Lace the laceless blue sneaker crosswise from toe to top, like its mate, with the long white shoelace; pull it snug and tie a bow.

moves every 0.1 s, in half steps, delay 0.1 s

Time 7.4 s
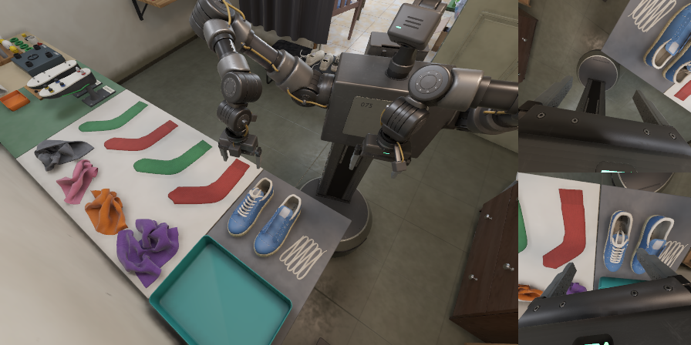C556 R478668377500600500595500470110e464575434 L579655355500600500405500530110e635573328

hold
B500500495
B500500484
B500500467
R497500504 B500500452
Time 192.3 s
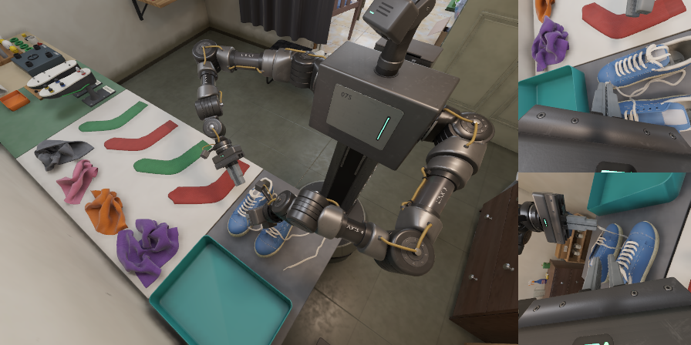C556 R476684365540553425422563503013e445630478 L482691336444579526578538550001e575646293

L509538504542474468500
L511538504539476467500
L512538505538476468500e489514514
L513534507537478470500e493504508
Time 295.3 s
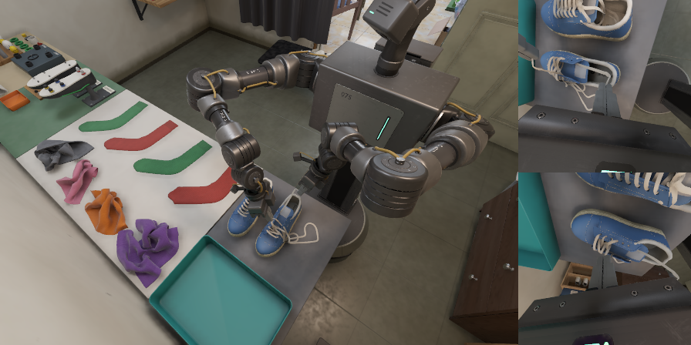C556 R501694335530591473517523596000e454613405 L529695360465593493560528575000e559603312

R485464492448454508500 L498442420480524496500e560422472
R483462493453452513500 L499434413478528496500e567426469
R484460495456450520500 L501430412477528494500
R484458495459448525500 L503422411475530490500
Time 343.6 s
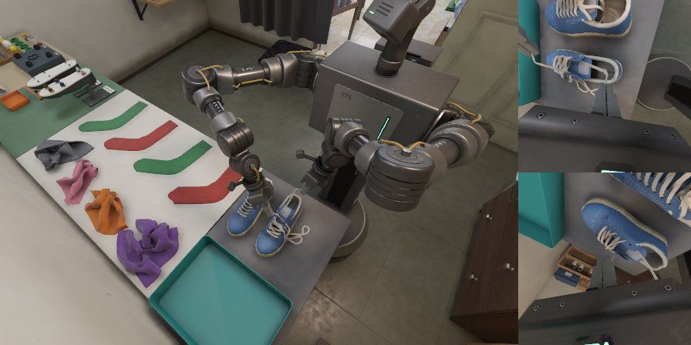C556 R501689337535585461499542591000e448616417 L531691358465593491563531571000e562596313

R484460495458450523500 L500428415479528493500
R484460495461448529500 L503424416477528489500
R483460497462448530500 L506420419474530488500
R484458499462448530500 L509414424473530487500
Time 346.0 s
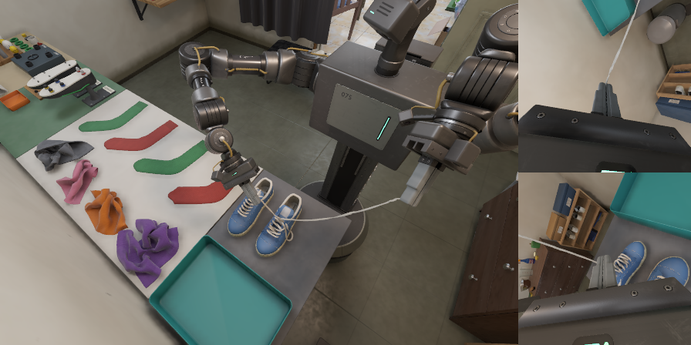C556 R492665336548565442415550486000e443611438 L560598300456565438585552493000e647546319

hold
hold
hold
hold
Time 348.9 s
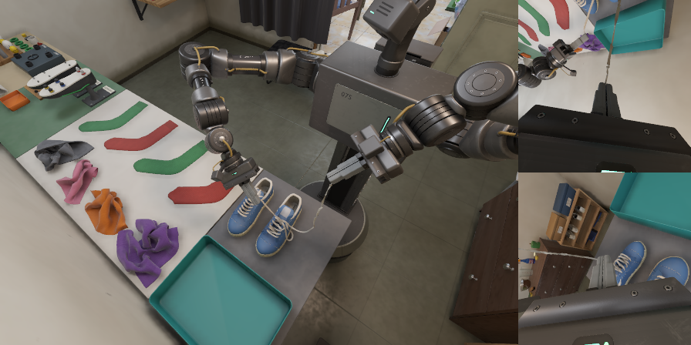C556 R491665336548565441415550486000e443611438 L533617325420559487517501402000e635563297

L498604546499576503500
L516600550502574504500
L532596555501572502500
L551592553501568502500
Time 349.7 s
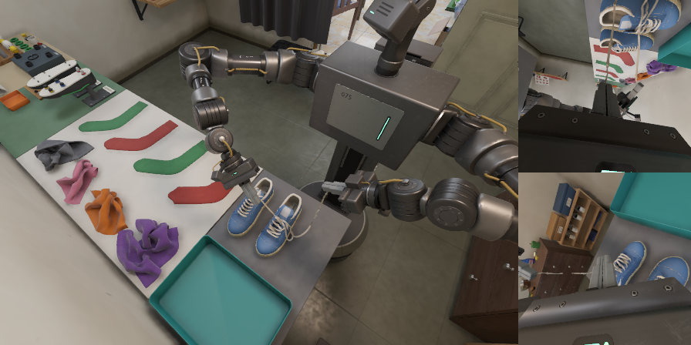C556 R491665336548565441415550486000e443611438 L542654342439558554433499425000e639607273

L541586453500506500500
L519584439500490500500
L499584431500478500500
L478584428499470498500
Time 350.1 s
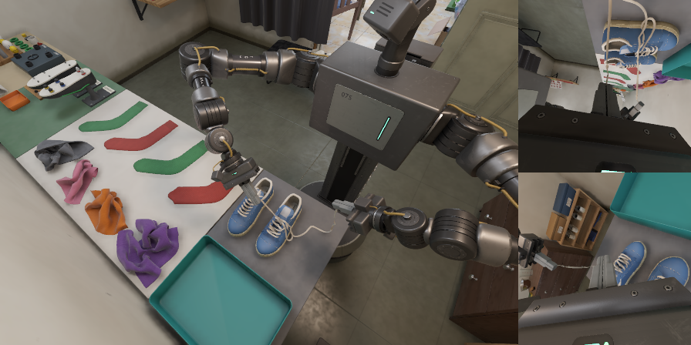C556 R492665336548565441415550486000e443611438 L550670334442557558429499430000e649620272

L464584428499464498500e501548497
L452584435499462498500e480544496
L444586436498460496500
L437584445496458493500
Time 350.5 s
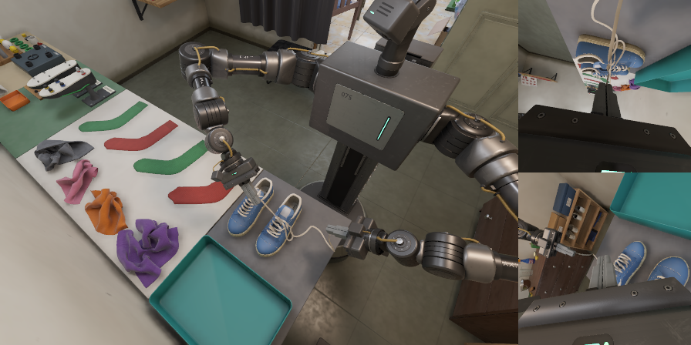C556 R492665336548565441415550486000e443611438 L544687320431558544446500416000e650630271

L431584452495458489500
L426582463495456485500
L422580470495454480500
L425574475495452471500e366510509
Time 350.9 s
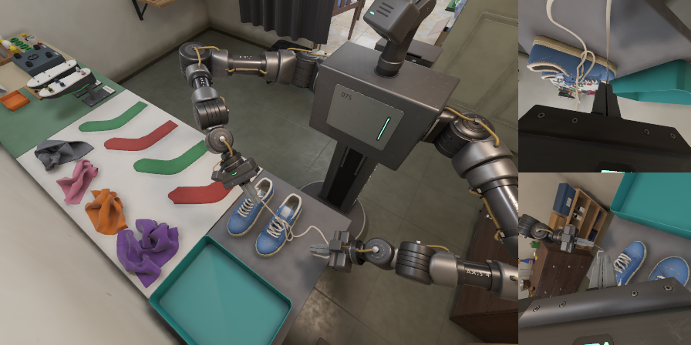C556 R492665336548565442415550486000e443611438 L532703310426563523471501404000e638638271

L429570479497452463500e344488520
L437562482499452453500
L445554485501454448500
L453546486501460439500
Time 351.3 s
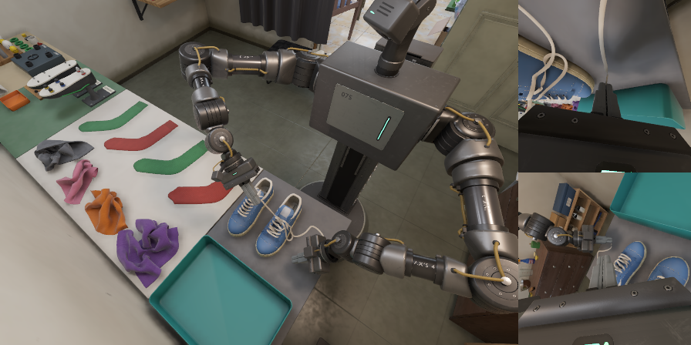C556 R492665336548565442415550486000e443611438 L519718306439579501501503400000e610638274

L461542488504468433500
L470532490508480436500
L477524494509488442500
L486516498509496455500
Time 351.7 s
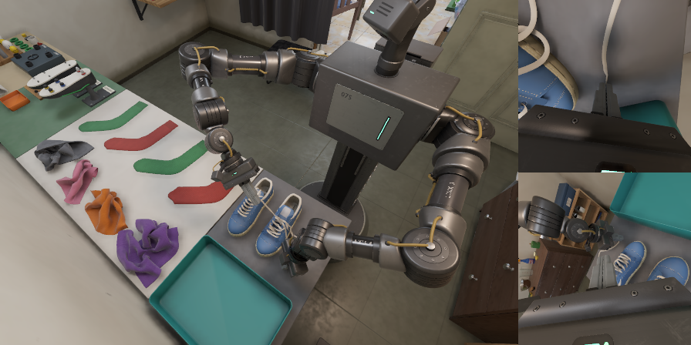C556 R491665336548565441415550486000e443611438 L511727303477597495523501403000e579634288

L491510500507498470500
L496504500504500485500
hold
hold
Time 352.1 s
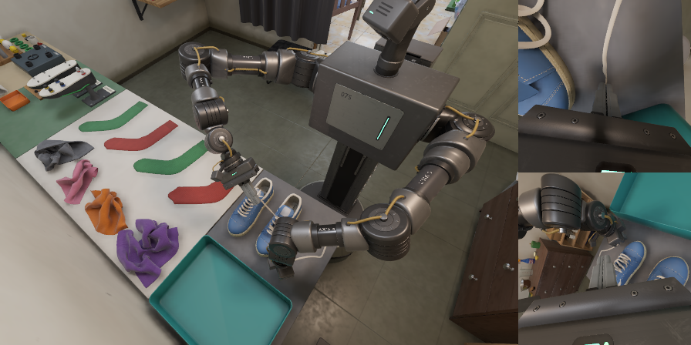C556 R491665336548565441415550486000e443611438 L508730303500600500525500403000e564635301

hold
hold
L500500500500500500514
hold
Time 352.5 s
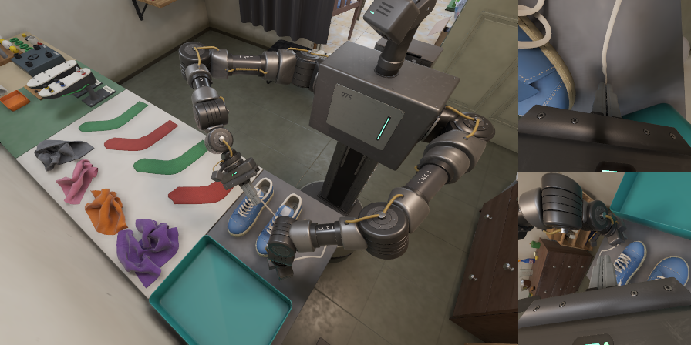C556 R491665336548565442415550486000e443611438 L508730303500600500525500403000e564635301

hold
hold
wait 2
L500496500
L500488500
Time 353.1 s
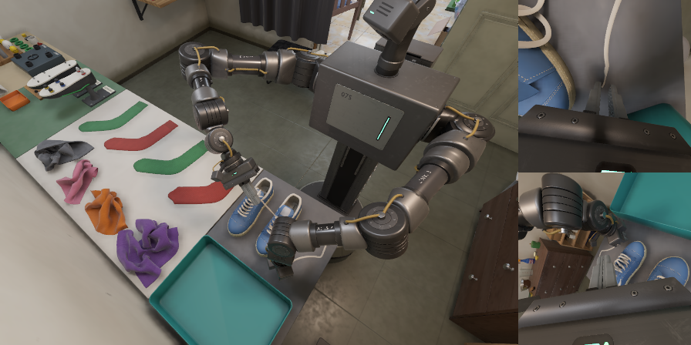C556 R491665336548565442415550486000e443611438 L508730303500600500525500403014e564635301

L503474501499496503500
L506458504502492508500
L514440506504484516500
L521424510505478524500
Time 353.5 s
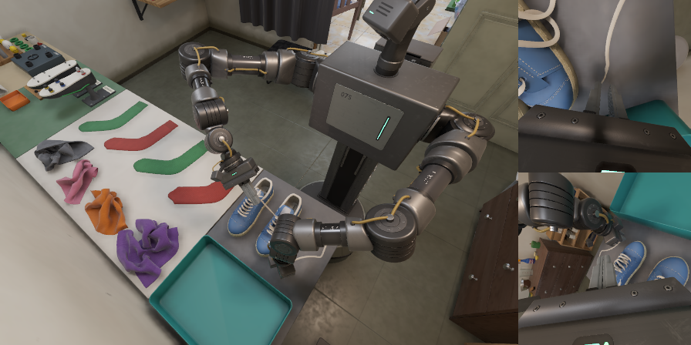C556 R491665336548565441415551486000e443611438 L509724303497600500528501404014e566632299

L530414514505468533500
L533404517507460541500
L538404521510456547500e617474430
L537404524511458548500
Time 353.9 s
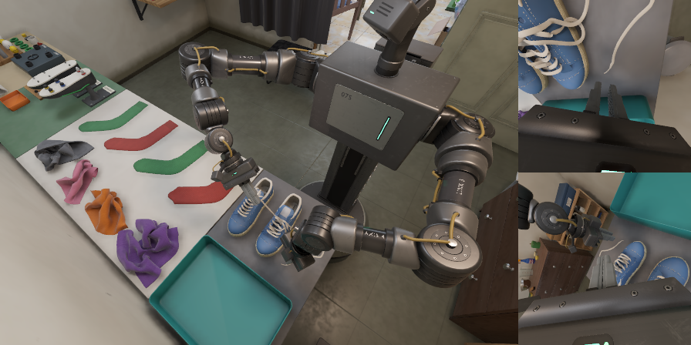C556 R491665336548565442415551486000e443611438 L515707306473596500547513413014e584626284

L530410530511462548500
L517418538508472547500
L500430549504484545500
L482442563501496542500
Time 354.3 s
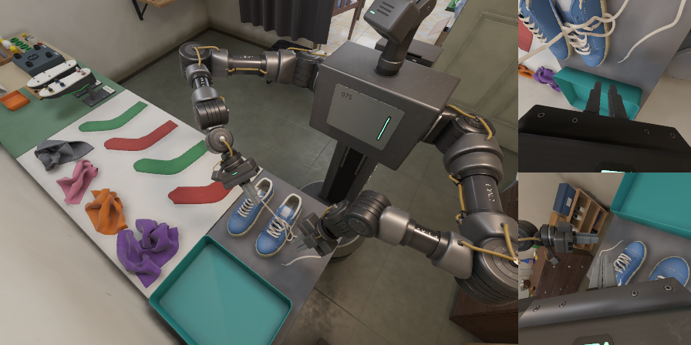C556 R492665336548565442415550486000e443611438 L519690312444583496558535427014e603622276

L467452572497506539500
L456460578495514538500
L452462582492520538500
L450464583490522538500
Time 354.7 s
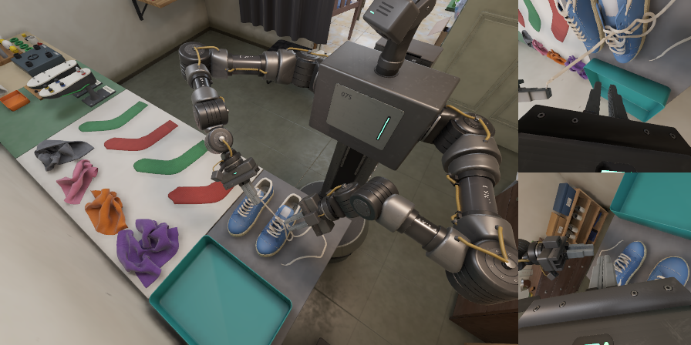C556 R491665336548565441415550486000e443611438 L513680326424565497543547423014e601625276

L453466577492520538500e482574513
L460470567494518532500
L467476555496514527500
L476482541496510520500
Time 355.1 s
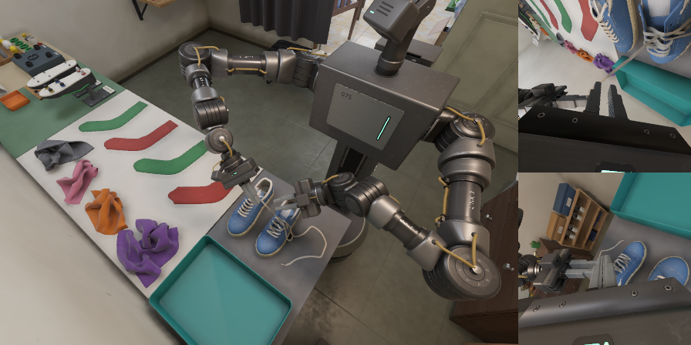C556 R491665336548565441415550486000e443611438 L504674340411546505522550416014e597638278

L486490525497506513500
hold
L499498503
hold
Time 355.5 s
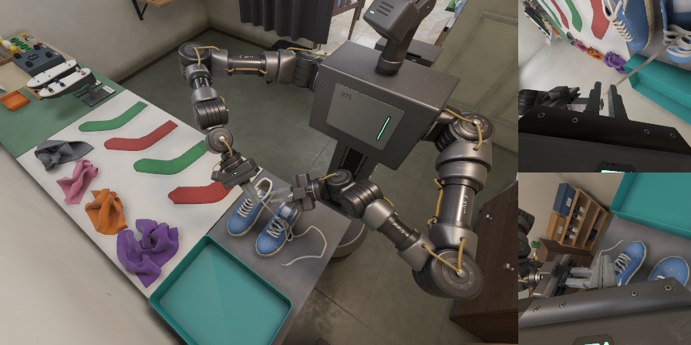C556 R491665336548565442415550486000e443611438 L501672344409540507515550415014e596647280

hold
R500500500497500499500 L493496495
R500500500495502498500 L485492492
R498498501493504499500 L473486487
R498498501493506499500 L468484485500500500497
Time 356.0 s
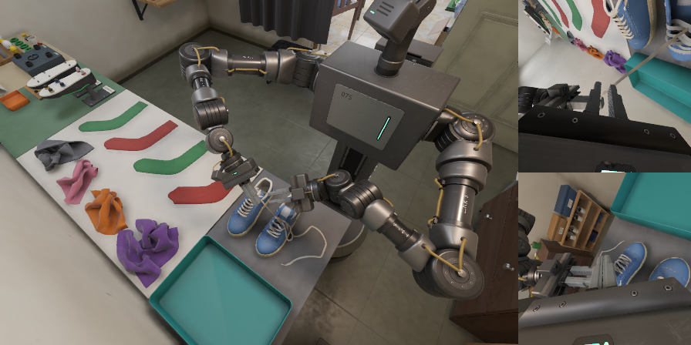C556 R492665336548564440415551486000e443612438 L500671343409540507515550415014e596647280

L466486486
L470492490
L478498496
L486502498
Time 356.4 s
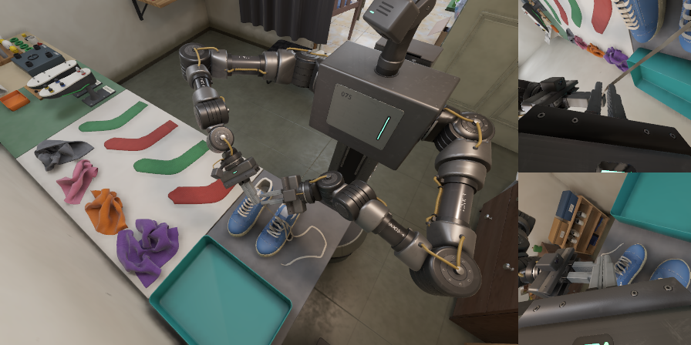C556 R491665336547562437415551487000e443613440 L493669341409540507515550415011e594645281

L494502501
hold
hold
L500500500500500500489
hold
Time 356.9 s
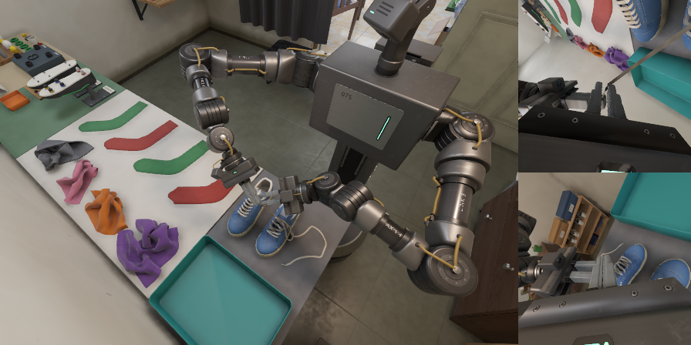C556 R491665336547562437415551486000e443613440 L492669341409540507515550415011e593645281

hold
hold
hold
hold
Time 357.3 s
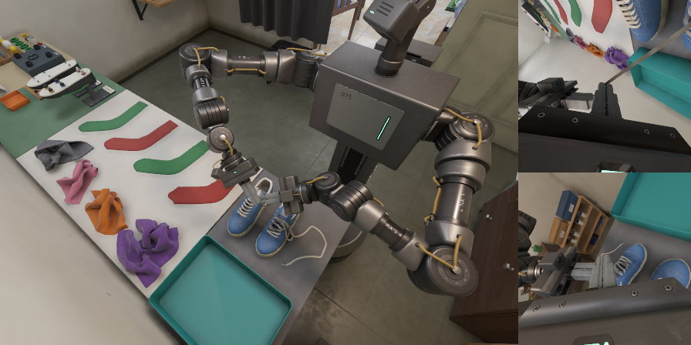C556 R491665336547562437415551486000e443613440 L492669341409540507515550415001e593645281

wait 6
R502500499500500500524
hold
hold
hold
hold
hold
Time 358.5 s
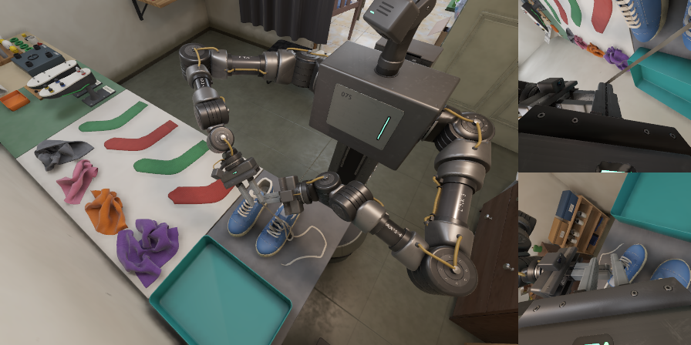C556 R491665336547562437415551487024e443613440 L492669341409540507515550415001e593645281

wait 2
R499498503
R496494511495502498500
R490488521490506498500
R484482535482510496500
R479476548476514496500
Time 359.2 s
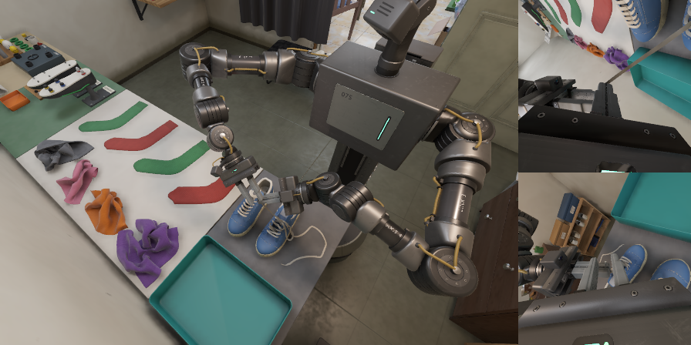C556 R491664337546560435415551486024e442614444 L492669341409540507515551415001e593645281

R479474555473516496500
R478472554473516496500
R480476546476514496500
R486482534481510498500
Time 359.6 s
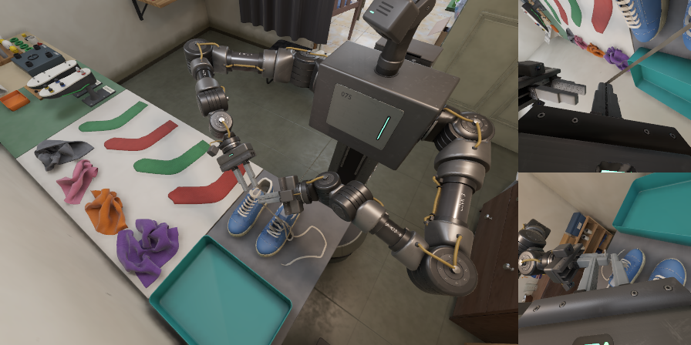C556 R486659347540547421415551487024e442620462 L492669341409540507515550415001e593645281

R493490517
R498496505
hold
hold
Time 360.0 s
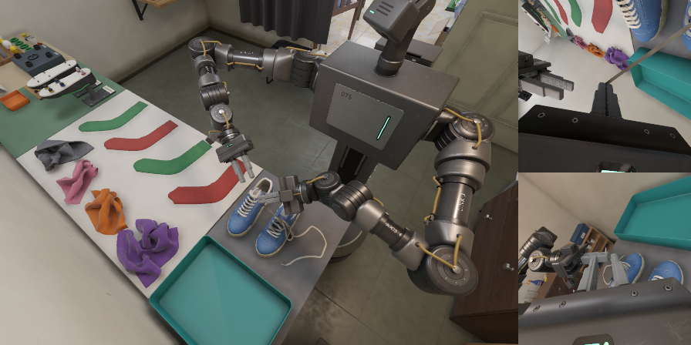C556 R484657352537540416415550486024e443623471 L492669341409540507515550415001e593645281

R500500500
R496506506499500498490 L500500500502498499500
R490520516 L500504500507494496500
R479540530 L498508501516490492500
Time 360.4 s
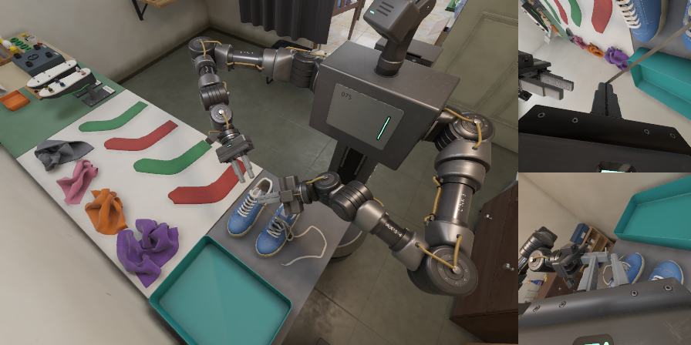C556 R484657352537540416415551486024e443623471 L492669341409540507516551415001e593645281

R471560546 L497512504527484487500
R467572555502500499500 L496516504536476482500
R469578554505500497500 L494520505545470478500
R476572541514502493500e507510523 L494524505550466475500
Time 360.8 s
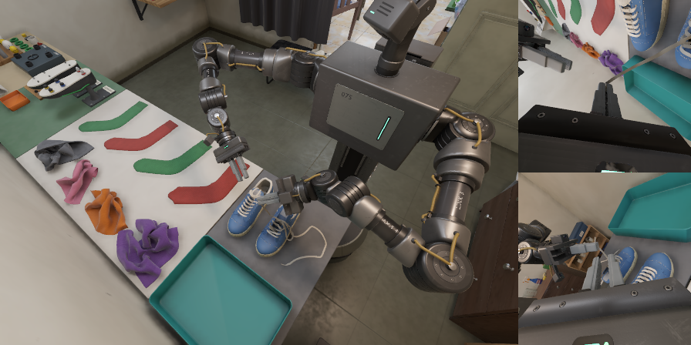C556 R479667359538540416415551486014e445628480 L491672341411546505528562427001e589642283

R487568522525504487500 L495526503554464473500
R496556506530504483500 L495524503553464471500e462472521
R500546500528502484500 L496526504553466471500e469482518
R500528500520502490500 L496524504554466473500e479490515
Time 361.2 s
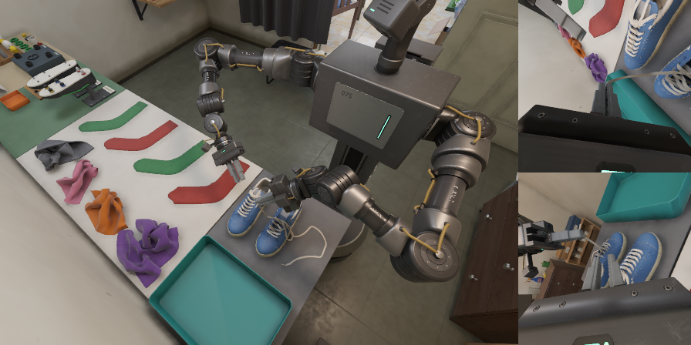C556 R476680365539547421419559495014e446630481 L490676342419559503553575460001e581638287

R500512500511500495500 L494522505554464473500e483502511
L496524504554464473500
L496524504554464473500
L496526504553466471500
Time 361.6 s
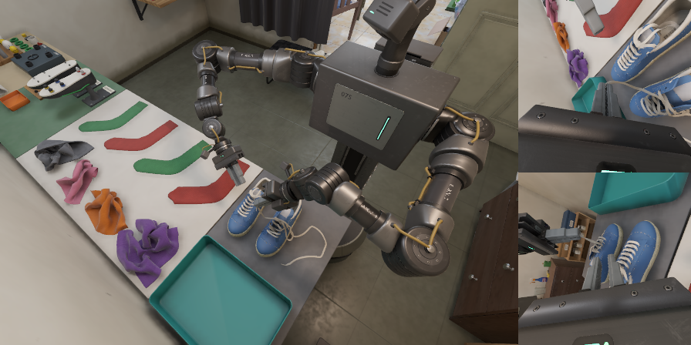C556 R476684365542552426422563501014e445630478 L489681343430571509571570502001e577637290

L496526504550466470500
L498528505547466470500
L500528504542468468500
L503532505538468463500
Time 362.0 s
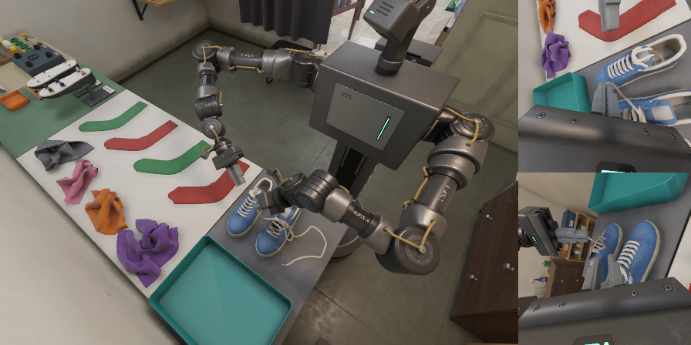C556 R476684365542552426422563501014e445630478 L488686344441578520578549540001e575641292

L505534506533470459500e473490522
L508538507530472456500e470478524
L509538504527474455500e470470524
L512538505525474456500e468468525
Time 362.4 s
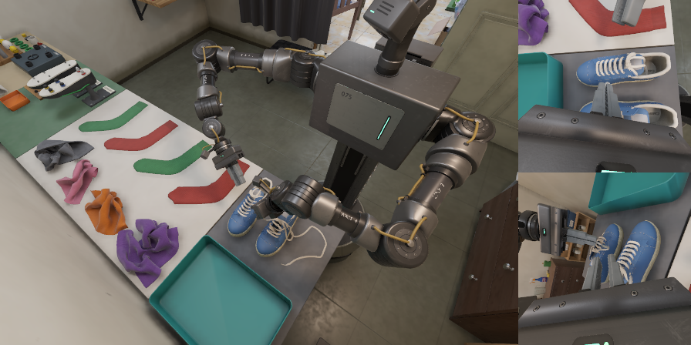C556 R476684365542552426422563501014e445630478 L489693345458586529575516564001e571640296

L512534505524476459500e470464524
L513532504521478462500e476474523
L517528507518482469500e480488519
R500500500e500494500 L522522509513486478500e490502507
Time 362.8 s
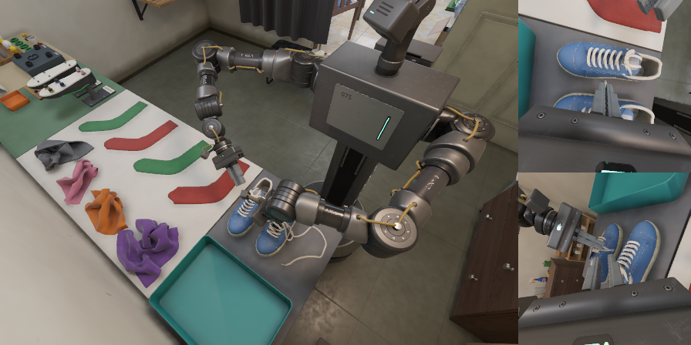C556 R476684365542552426422563501014e445630478 L491700346477589538563484576001e565635300

L528516511508492485500
L532510511
L530506512
L523504511
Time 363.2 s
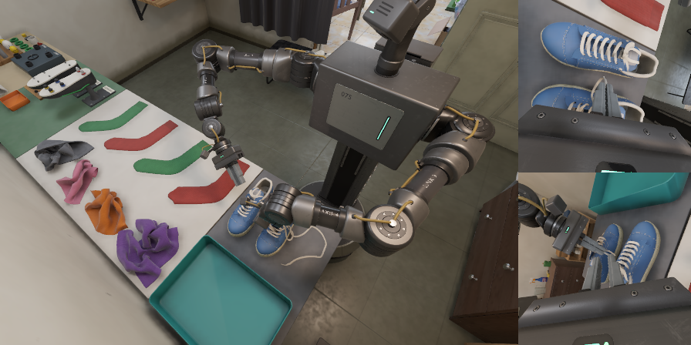C556 R476684365542552426422563501014e445629477 L496704348485589543556472578001e565636301

L517504507502500499500
L512502505
L505500502
hold
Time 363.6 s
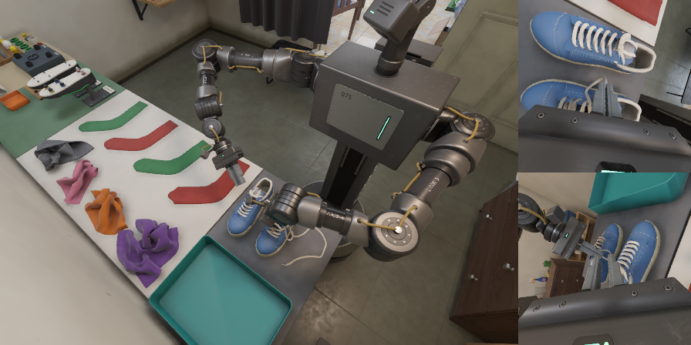C556 R476684365542552426422563501014e445629477 L500704350485589544555471578001e567638298

hold
L502500499502498504500
L505502497504496509500
L508504494508496512500
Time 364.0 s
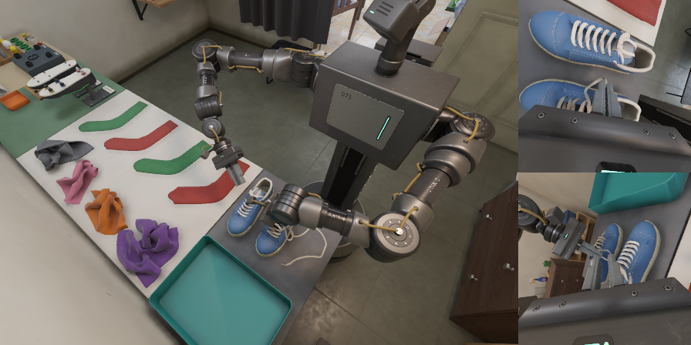C556 R476684365542552426422563501014e445629477 L500704350484588544555471578001e568638298

L512504492509496513500
L511504495507498510500
L510506497504498504500
L506506499
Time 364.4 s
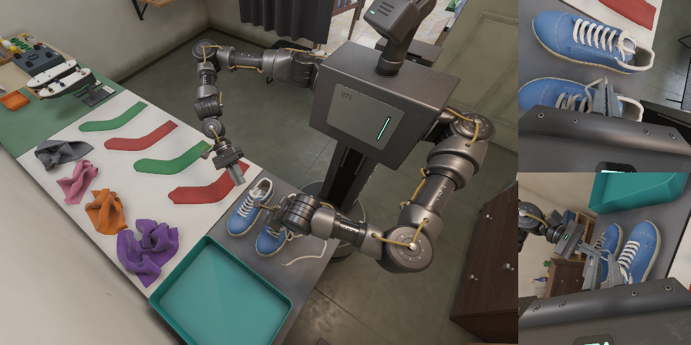C556 R476684365542552426422563501014e445629477 L502705349476584548556471578001e575643293

L507506496501498502500
L509506496502498504500
L512506496503498505500
L510506497
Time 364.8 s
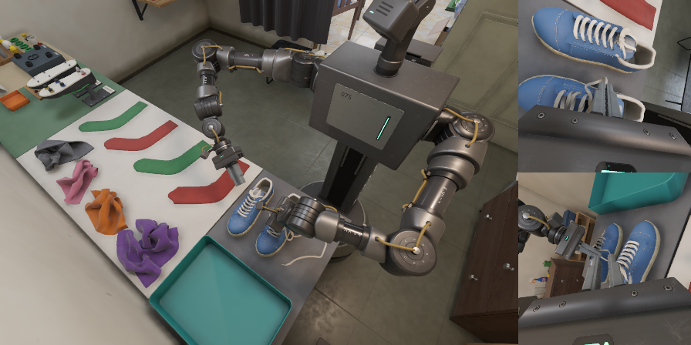C556 R476684365542552426422563501014e445629477 L503706348474584549555472578001e577645291

L506504499504500503500
L502502499
hold
hold
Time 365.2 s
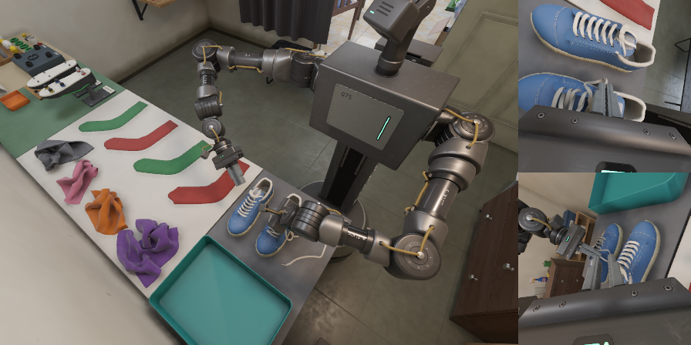C556 R476684365542552426422563501014e445629477 L504707348473582550556471578001e580647290

hold
L502500499500500500511
hold
hold
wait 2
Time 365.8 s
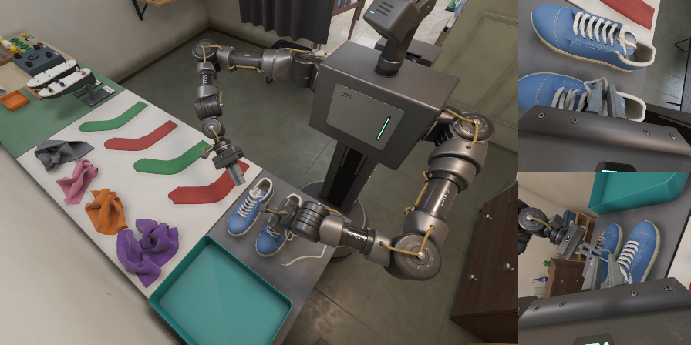C556 R476684365542552426422563501014e445629477 L504707348473582550556471578012e580647289

hold
hold
hold
hold
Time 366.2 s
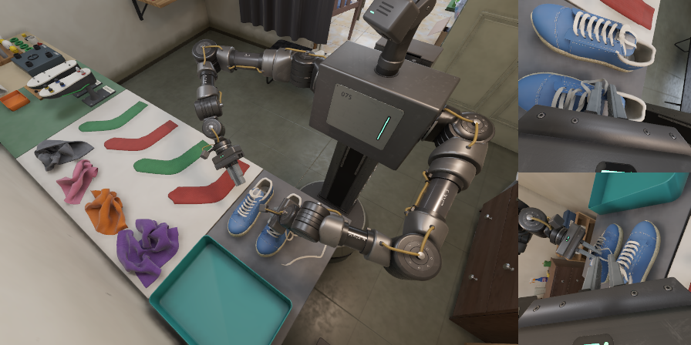C556 R476684365542552426422563501014e445629477 L504707348473582550556471578012e580647289

hold
L500498500
L501494497
L503488496497500499500
L505484493496502496500
L509482491492504488500
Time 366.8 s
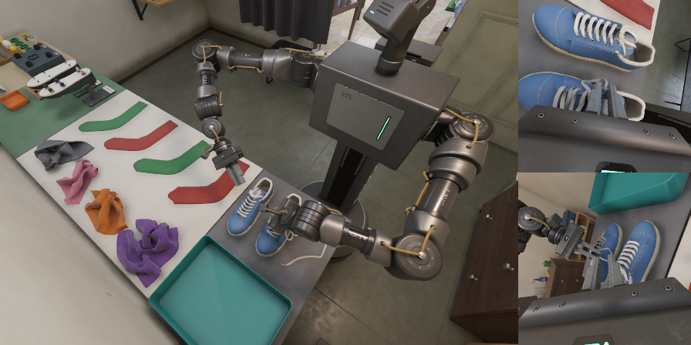C556 R476684365542552426422563501014e445629477 L505706347473583549555471578012e580647289

L513482489489506483500
L516486492484508477500e454442525
L520490495479510472500e446428536
L521494496479510472500e446424540
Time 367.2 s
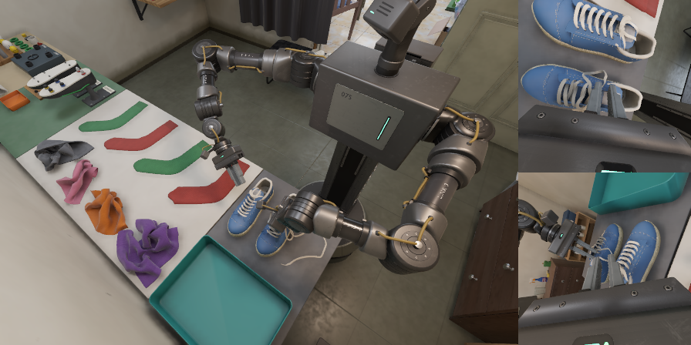C556 R476684365542552426422563501014e445629477 L507703345486589543555471578012e575639291

L524496495481510476500e459430538
L527502496486508480500e471448528
L527510496488506486500e482466518
L521516498494502492510e493486508
